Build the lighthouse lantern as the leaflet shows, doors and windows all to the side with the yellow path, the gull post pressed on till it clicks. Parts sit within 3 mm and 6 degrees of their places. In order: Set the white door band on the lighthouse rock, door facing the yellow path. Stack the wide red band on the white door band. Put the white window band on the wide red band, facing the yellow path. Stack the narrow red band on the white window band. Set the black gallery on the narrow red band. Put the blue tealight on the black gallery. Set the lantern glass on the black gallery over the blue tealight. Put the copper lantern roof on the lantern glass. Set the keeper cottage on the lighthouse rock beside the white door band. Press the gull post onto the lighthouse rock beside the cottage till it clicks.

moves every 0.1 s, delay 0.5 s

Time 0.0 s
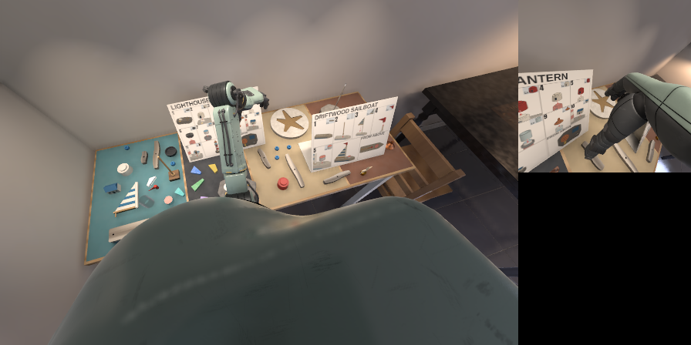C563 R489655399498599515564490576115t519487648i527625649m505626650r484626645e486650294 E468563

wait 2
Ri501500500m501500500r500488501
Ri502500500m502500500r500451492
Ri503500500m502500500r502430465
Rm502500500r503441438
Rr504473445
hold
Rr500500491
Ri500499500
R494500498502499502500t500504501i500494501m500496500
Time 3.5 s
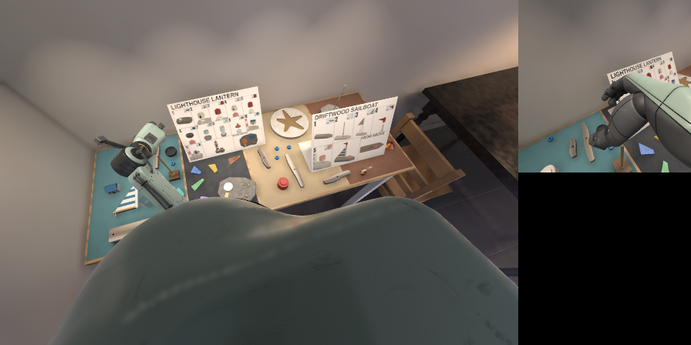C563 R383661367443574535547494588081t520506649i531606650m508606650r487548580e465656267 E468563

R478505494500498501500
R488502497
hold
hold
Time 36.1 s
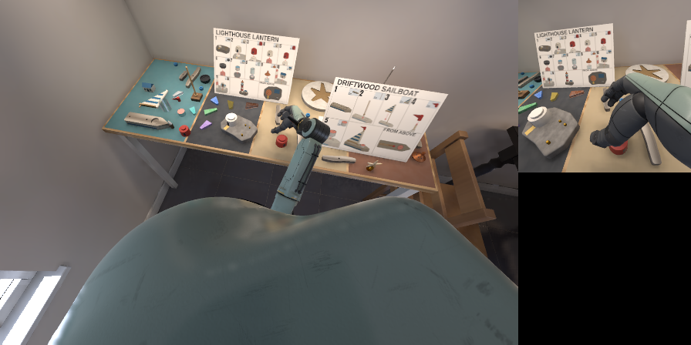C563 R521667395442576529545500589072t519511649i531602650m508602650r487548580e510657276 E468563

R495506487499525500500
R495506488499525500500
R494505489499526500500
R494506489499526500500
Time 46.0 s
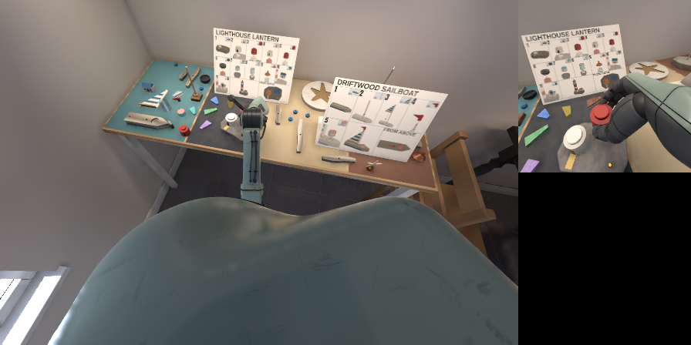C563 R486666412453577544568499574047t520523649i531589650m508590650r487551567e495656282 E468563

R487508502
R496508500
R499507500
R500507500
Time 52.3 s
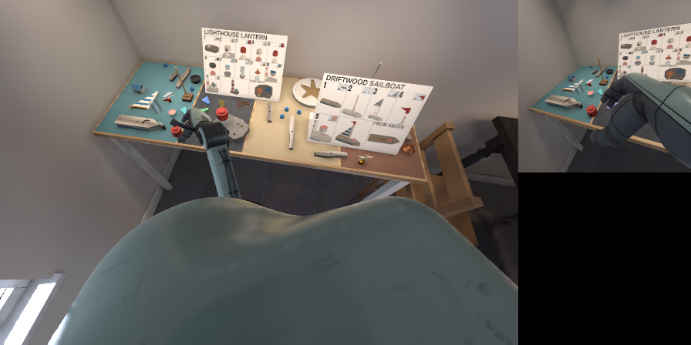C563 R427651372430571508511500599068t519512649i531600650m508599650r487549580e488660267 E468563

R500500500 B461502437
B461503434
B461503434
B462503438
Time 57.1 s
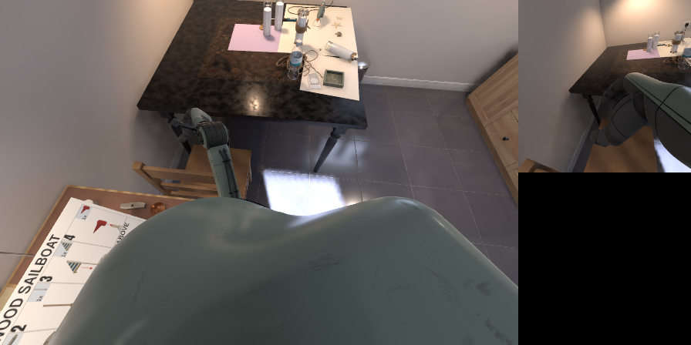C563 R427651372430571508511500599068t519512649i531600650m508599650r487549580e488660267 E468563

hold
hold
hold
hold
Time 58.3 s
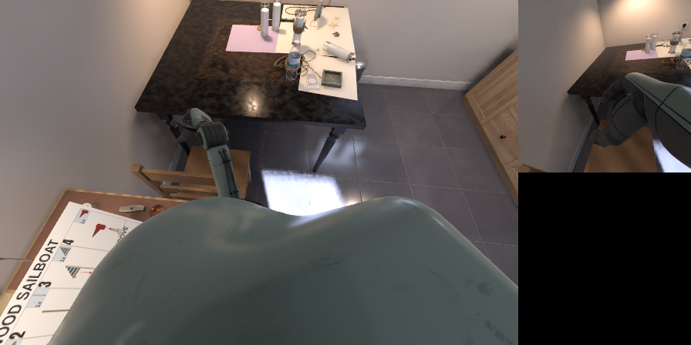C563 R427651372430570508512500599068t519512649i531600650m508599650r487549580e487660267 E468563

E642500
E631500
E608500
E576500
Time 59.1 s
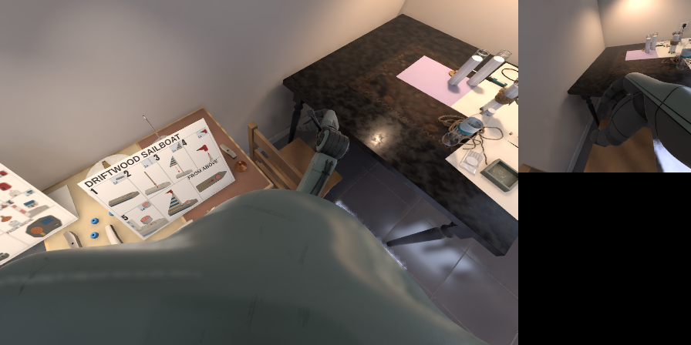C563 R560651379461570559583500555068t519512649i531600650m508599650r487549580e519660265 E518563

hold
hold
hold
R492501507500497500500
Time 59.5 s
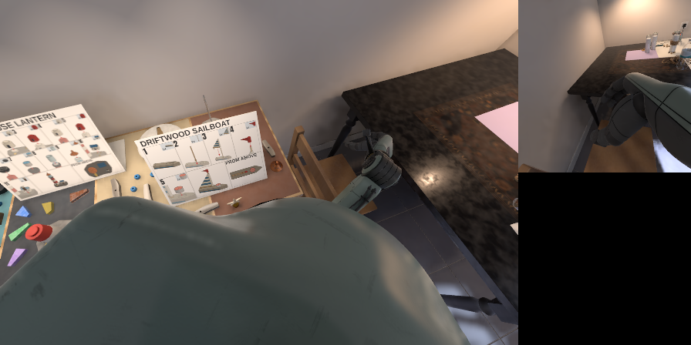C563 R596651359477570567595500532068t519512649i531600650m508599650r487549580e527660260 E533563

R483502515499493500500
R473503524499489499500
R465503532499486499500
R461503536498484499500
R459503538498483499500
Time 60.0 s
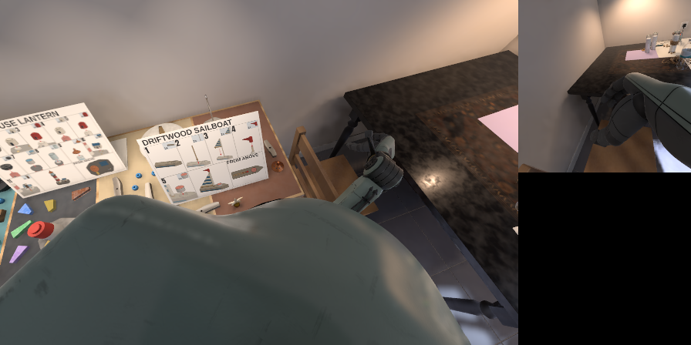C563 R596651359477570567595500532068t519512649i531600650m508599650r487549580e527660260 E533563

R458504538498482499500
R457504538499482499500
R457504538499482499500
R456505538499482499500
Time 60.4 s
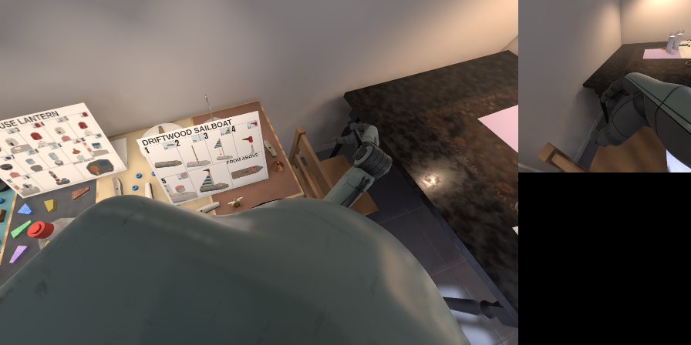C563 R580653372465573559586500551068t519512649i531600650m508599650r487549580e528659265 E533563

R456507537500482500500
R456509536500482500500
R456513533500482500500
R455517531501482501500
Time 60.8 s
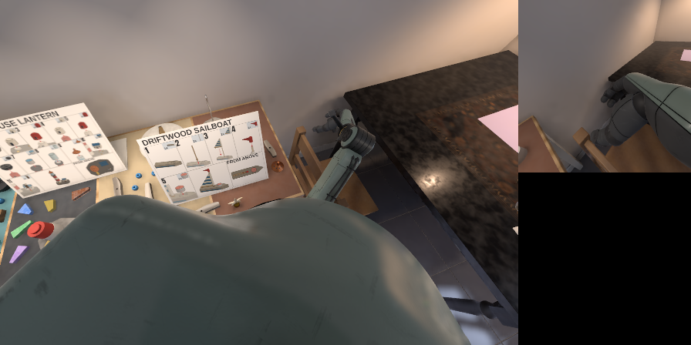C563 R563655387453574548571500570068t519512649i531600650m508599650r487549580e528657272 E533563

R456523528501482502500
R458526525501483502500
R463525520501486502500
R470522515501489502500
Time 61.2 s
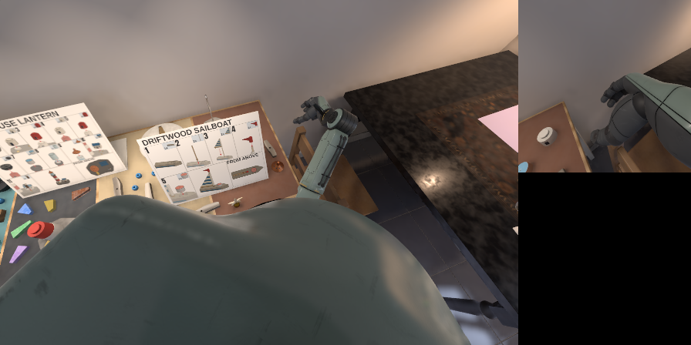C563 R543658402443576532549500587068t519512649i531600650m508599650r487549580e529653283 E533563

R481516509501492502500
R489511505501495501500
R495506503
R497503501500499500500
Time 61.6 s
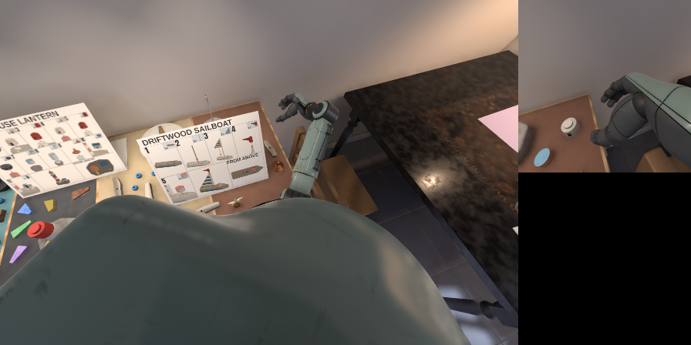C563 R523669413434574515523500597068t519512649i531600650m508599650r487549580e528648294 E533563

hold
R499501501
hold
hold
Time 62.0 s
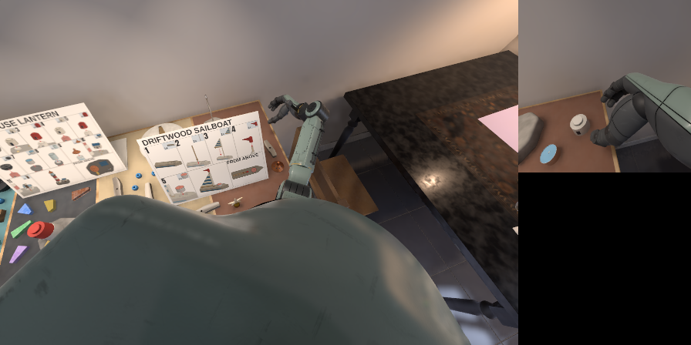C563 R515675416431572508512500599068t519512649i531600650m508599650r487549580e527644300 E533563

hold
R492503503500497501500i500501500
R481509505500494501500t500504500i500499500m500497500r500500499
R473516506500494500500t500501500m500498500
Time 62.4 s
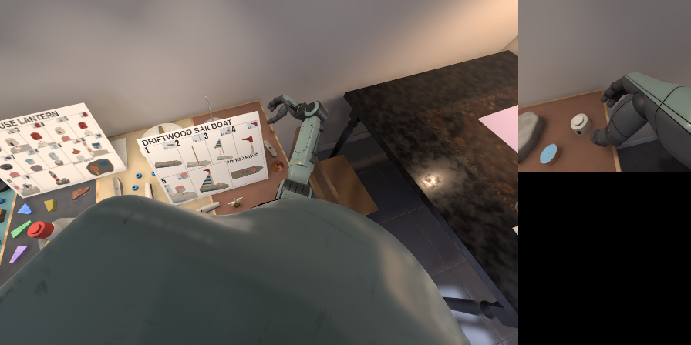C563 R514676417431572508511500599068t519512649i531600650m508599650r487549580e527644300 E533563

R468522504500496500500t500503500i500496500m500497500
R470523502t500505499i500497499m500497499
R476520500t500501500i500499500m500498500
R484515500t500503500i500498500m500496500
R489510500t500504500i500495500m500495500
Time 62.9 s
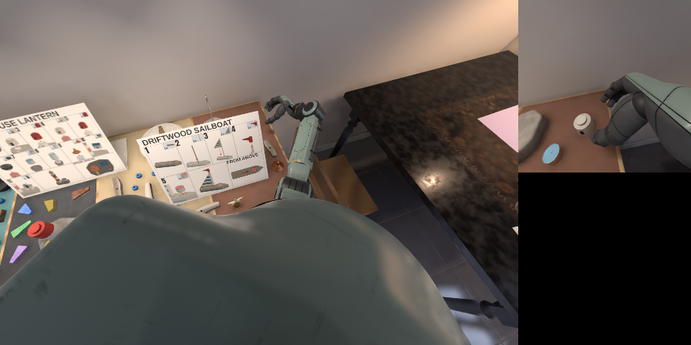C563 R510677418430572505507500600067t519513649i531600650m508599650r487549580e526642303 E533563

R494505500m500495500
Rt500504500i500495500m500495500
Rt500504500i500495500m500495500
Ri500495500m500495500
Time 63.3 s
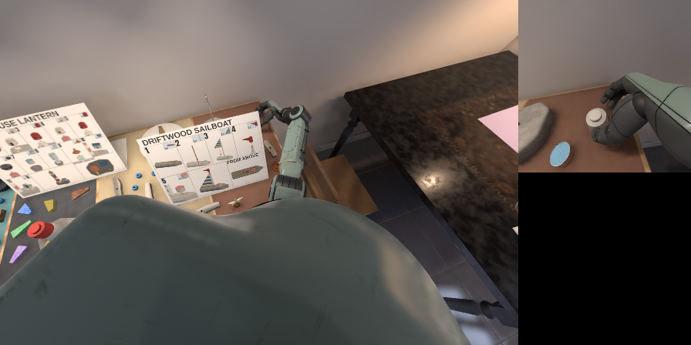C563 R498687419430572502503500600059t520517648i531596650m508595650r487549579e522642304 E533563

Rt500499500i500495500m500500499
R500500500i500495500
Ri500495500m500501500
Rt500505500i500499500m500498500
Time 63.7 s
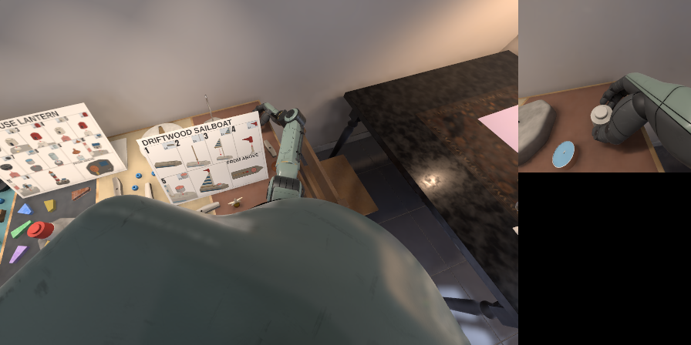C563 R494690419430572502503500600050t520521649i531591650m508589650r487549579e520643303 E533563

R500498500500499500500t501512498i499498499m500494499r500500498
R501491502t501518497i499495498m499492498r500500496
R503483506500499501500i499493498
R506482512500497504500i499491499m500492498r500500497
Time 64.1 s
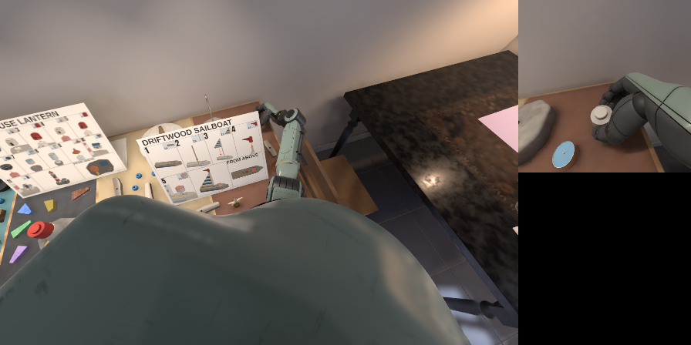C563 R494690419430572502503500600047t520520649i531586650m508588649r487549579e520643303 E533563

R508485519500496506500r500500497
R507485518500497506500r500500497
R503483513500499504500i499492498r500501497
R497480504500502501500r500501497
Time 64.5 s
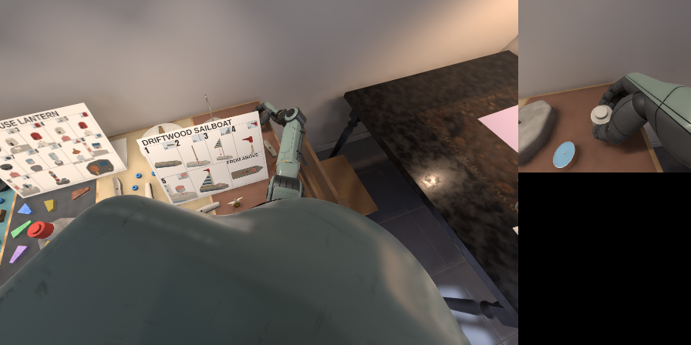C563 R494688419430572502503500600044t520523648i531586650m508587650r487549577e520642304 E533563

R493475497500505500500
R491475493500505499500r500501497
R490472493500506499500
R488468493500507499500
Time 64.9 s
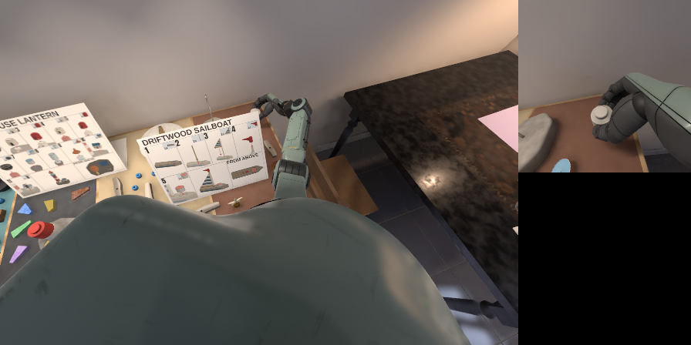C563 R497681426425566498498500600044t520523648i531585650m508586650r487549573e524633314 E533563

R486465492500507499500r500501499
R483459491500508499500
R481451491500510499500
R479447491500511498500
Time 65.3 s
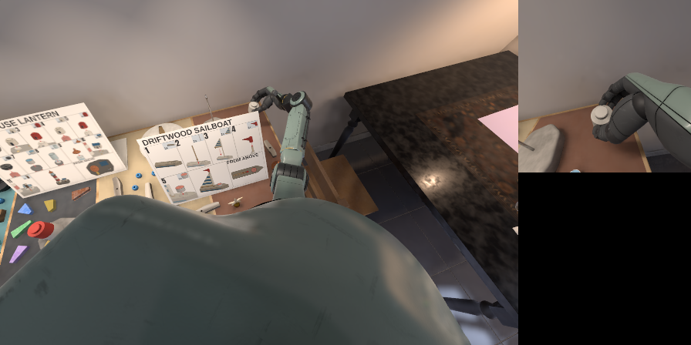C563 R495670426425566502503500600044t519523648i531585650m508586650r487550570e522637311 E533563

R477446493499512498500
R477447494499512498500
R477446495499511498500
R478450495499510498500
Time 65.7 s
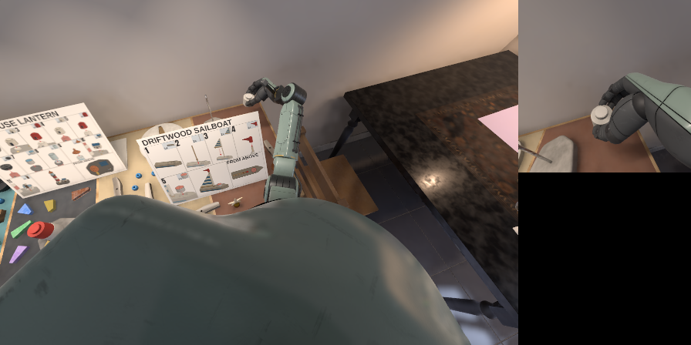C563 R489655423427567512516500599044t519523648i531585650m508586650r487551568e517643304 E533563

R481457496499509498500
R485466498499507499500
R490477499500505499500
R495488499
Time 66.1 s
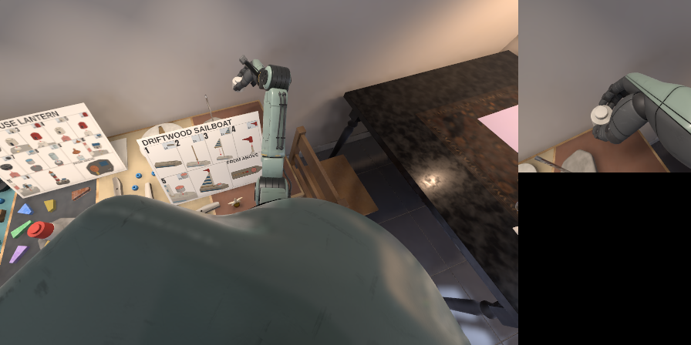C563 R480631420433570525534500594044t519523648i531585650m508586650r487551568e509643305 E533563

hold
hold
R500500500
B497500500
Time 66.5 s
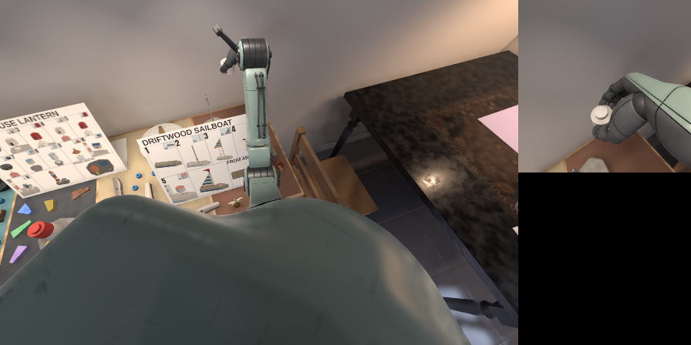C563 R472612418438571533547500588044t519523648i531585650m508586650r487551568e501637312 E533563

B491500499
B482500496
R498498498500501500500 B472500491
R498498497 B464501486
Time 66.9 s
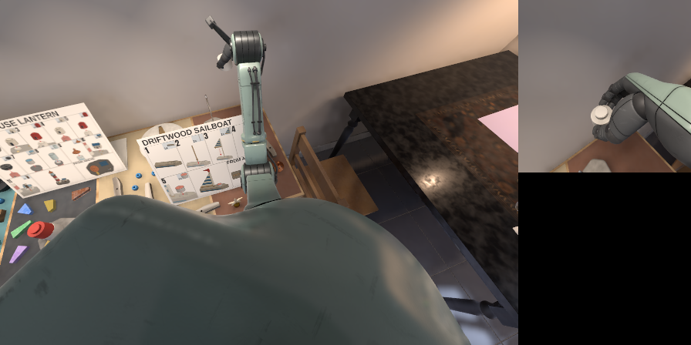C563 R470609418440572535549499587044t519523648i531585650m508586650r487551568e500635313 E533563

R499498497500500500500 B458501484
B452502485
B446502485
B443503487
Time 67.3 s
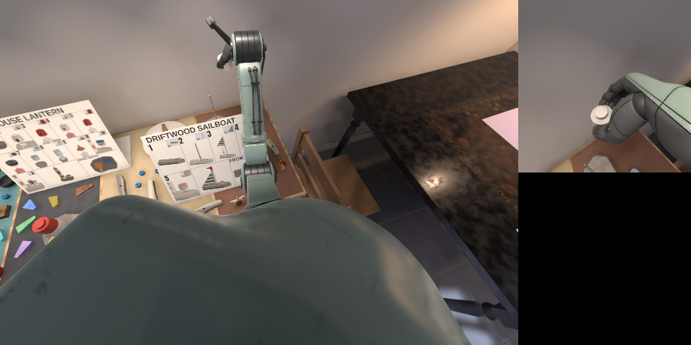C563 R470610418439572534549500587044t519523648i531585650m508586650r487551568e499635312 E533563

B441503489
B440503491
B441503494
B443502495
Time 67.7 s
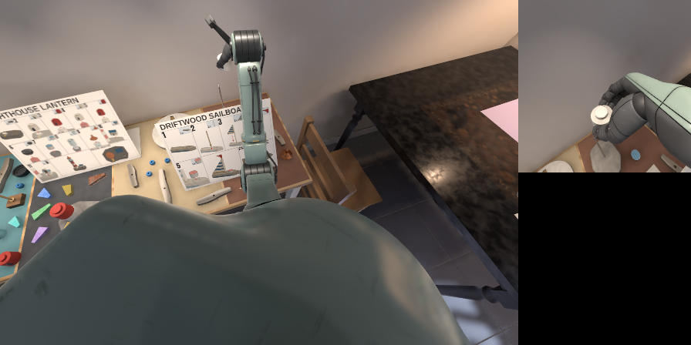C563 R470609418439572534549500587044t519523648i531585650m508586650r487551568e499635313 E533563

B446502497
B451502497
B457502499
B464502501
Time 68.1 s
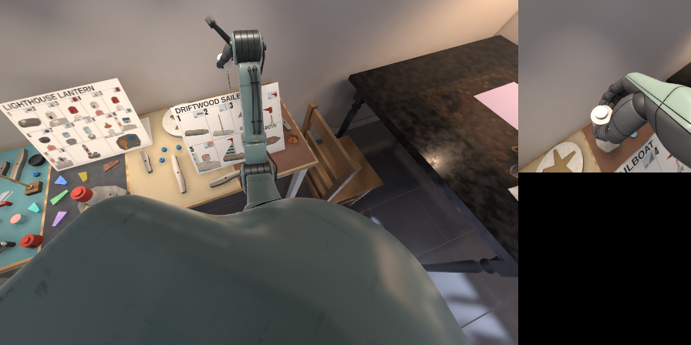C563 R470609418439572535549500587044t519523648i531585650m508586650r487551568e500635313 E533563

B472502501
B480502502
B489502503
B495502505
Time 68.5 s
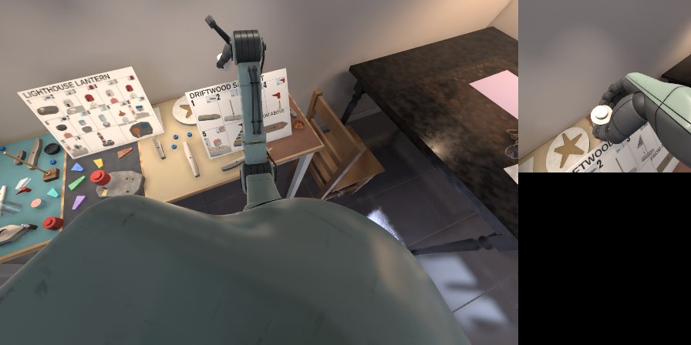C563 R470609418440572535550500587044t519523648i531585650m508586650r487551568e500635314 E533563

B491501510
B480501521
R497498497 B468501535
B458499550
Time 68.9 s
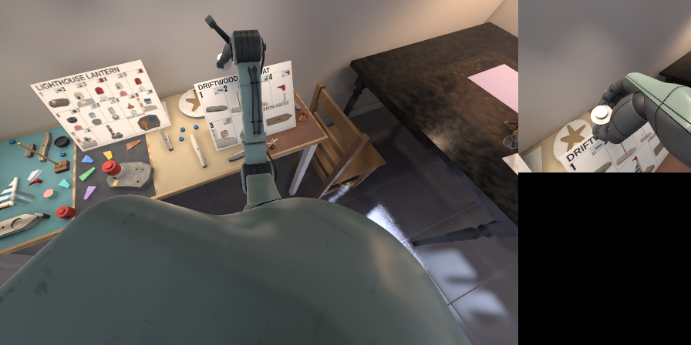C563 R470609418440572535550500587044t519523648i531585650m508586650r487551568e500635314 E533563

R495498496 B450498562
B446497565
R500500500 B445497566
B446497565
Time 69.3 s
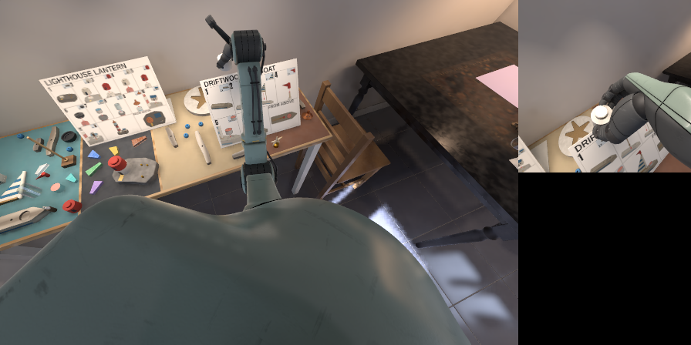C563 R470610418439572534549501587044t519523648i531585650m508586650r487551568e498635311 E533563

B450497560
B456497554
B464497544
R504501501 B473498531
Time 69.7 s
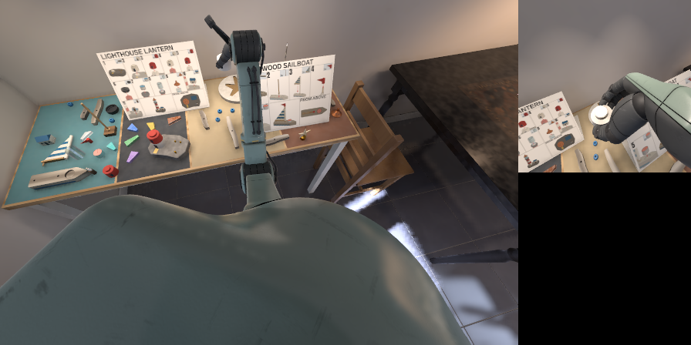C563 R470609418439572534549500587044t519523648i531585650m508586650r487551568e500635313 E533563

B485498517
R505500502
R504501503
hold
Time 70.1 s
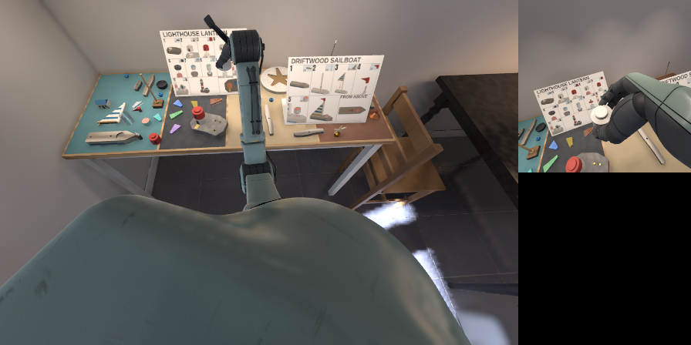C563 R470609418440572535550500587044t519523648i531585650m508586650r487551568e500635314 E533563

hold
hold
hold
hold
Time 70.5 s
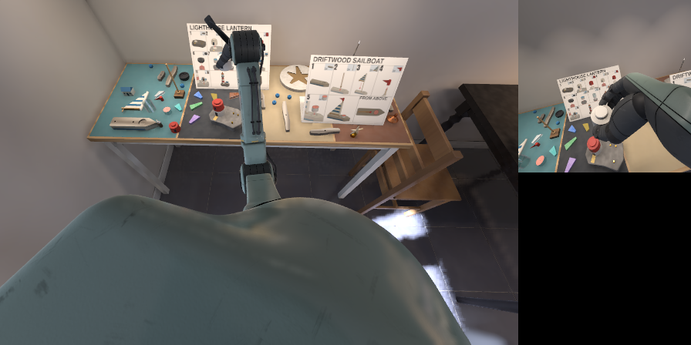C563 R470609418440572535550499587044t519523648i531585650m508586650r487551568e500635314 E533563

hold
hold
hold
R500511501500501500500 B500500500
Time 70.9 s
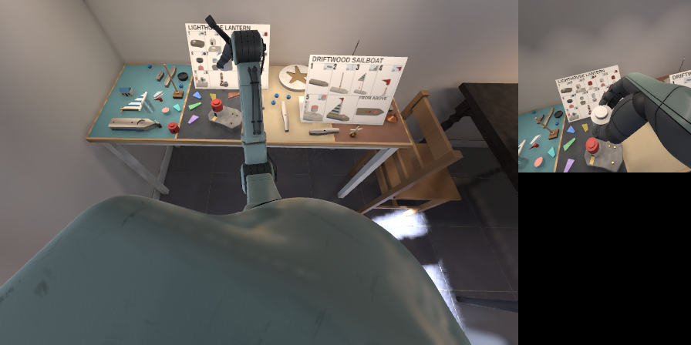C563 R470609418439572535549500587044t519523648i531585650m508586650r487551568e500635313 E533563

R500525505500502499500
R499541509499504499500
R498552511499505499500
R497559512500505500500
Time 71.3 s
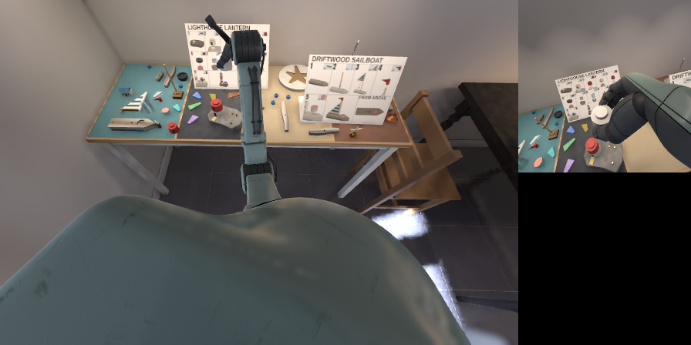C563 R470609418439572534549500587044t519523648i531585650m508586650r487551568e499635313 E533563

R497560512500505500500
R498556511500505499500
R498549510500505499500
R498536508
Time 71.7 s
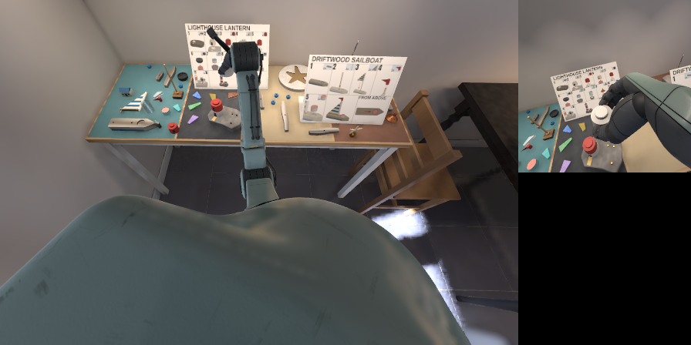C563 R470620420441573536552500585044t519523648i531585650m508586650r487551568e499639309 E533563

R498522505501502500500
R499512502
R500506501500501500500
hold
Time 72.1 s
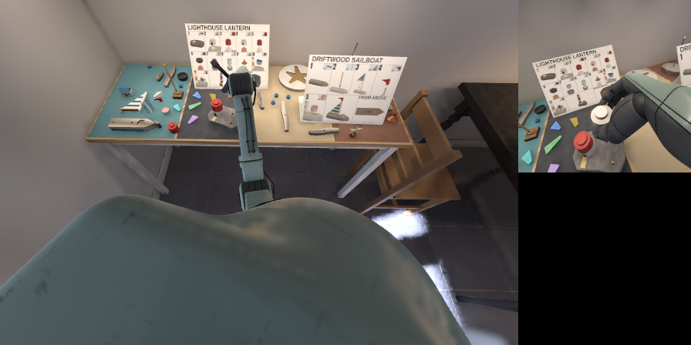C563 R469645426444573539558500582044t519523648i531585650m508586650r487551568e498645301 E533563

R500501500
hold
R500500500
hold
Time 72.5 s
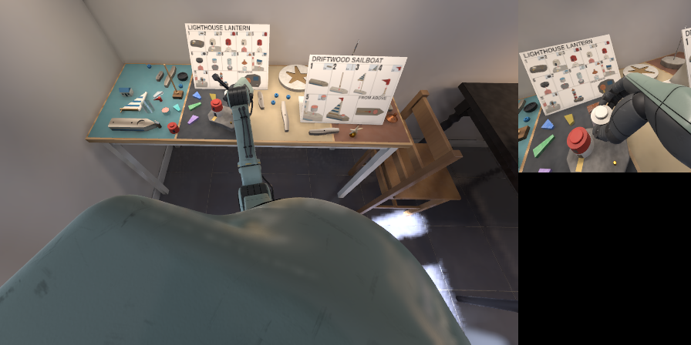C563 R468657429446573541561500580044t519523648i531585650m508586650r487551568e498646299 E533563

hold
hold
R491499501
R480499502
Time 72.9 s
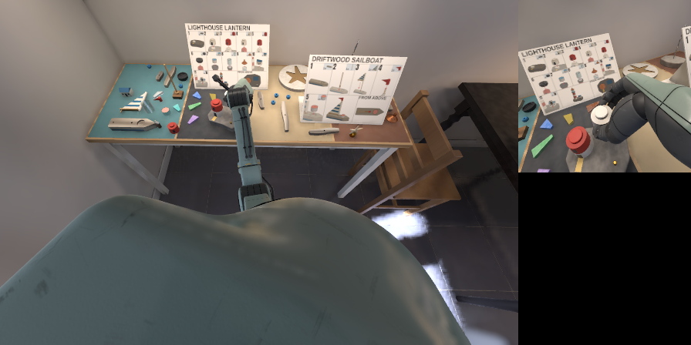C563 R468658429446573541561500579044t519523648i531585650m508586650r487551568e498646299 E533563

R470501503
R464502504
R468503504
R477506503
R488507502
R496507500
